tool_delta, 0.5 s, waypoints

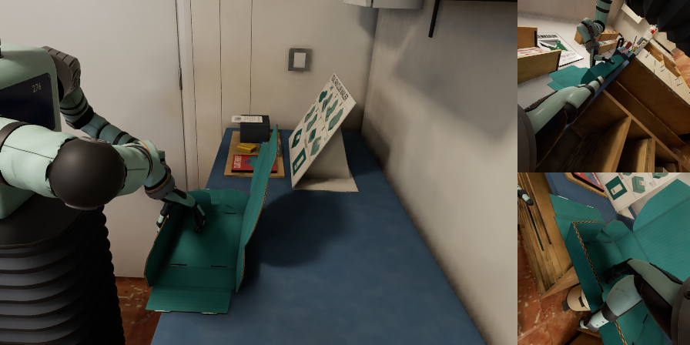R -169 503 765, -11 99 -5, 91 12 40, 75, tips 13 -6 103, 18 88 104, 5 76 105. L -250 590 1013, 32 79 -53, -40 62 68, 27, tips 52 -83 65, 22 -118 84, 3 -128 87. Base. Camera 1382, 1 42 91, 100 -2 0

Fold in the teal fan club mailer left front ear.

R499496510505501500505t500495500i500501500m498502504 L500500501500500500554t463591539i496529520m500538519 B500500500
